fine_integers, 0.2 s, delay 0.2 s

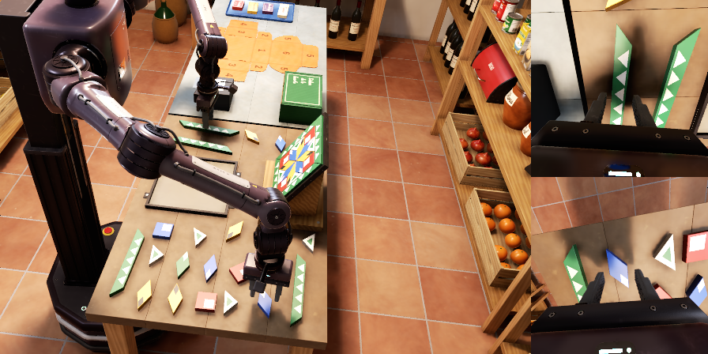R 548 -482 43, 0 -1 -100, -99 17 -1, 50. L 343 221 44, 0 0 -100, -20 -98 0, 43. Base. Camera 475 -1185 1073, 5 74 -67, 100 0 7
54789,-48165,4263,20298,-23978,106,5029,34267,22085,4360,-31257,3115,-54,4301,0,0,0

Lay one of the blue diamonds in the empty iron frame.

55050,-47905,1968,20342,-23877,-29,2729,34379,22124,4314,-31257,3114,-50,4301,-7,-6,3
